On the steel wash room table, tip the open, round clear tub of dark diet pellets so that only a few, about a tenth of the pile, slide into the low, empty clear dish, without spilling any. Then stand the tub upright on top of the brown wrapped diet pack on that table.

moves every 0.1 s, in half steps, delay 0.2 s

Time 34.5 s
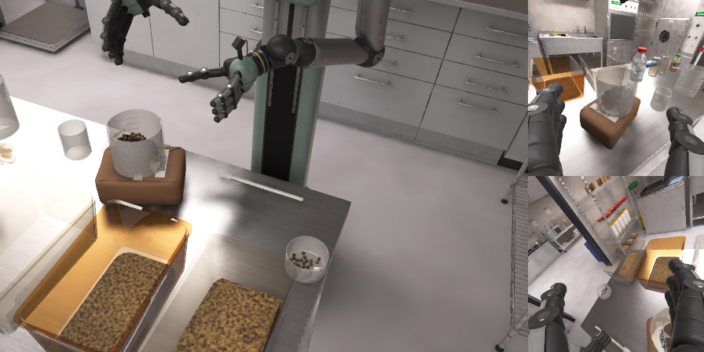C544 R447615464536531412411539477126t500425645i523574647m500574647r477574647e379626579 L470662487422521441440500580126t500576644i523426647m500426646r477426647e582676577

hold
hold
hold
hold
hold
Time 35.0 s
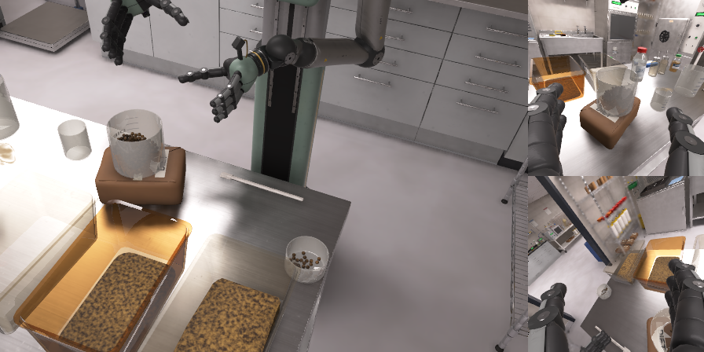C544 R447615464536531412411539477126t500425645i523574647m500574647r477574647e379625579 L469662487422521441440500580126t500576644i523426647m500426646r477426647e582676577

done
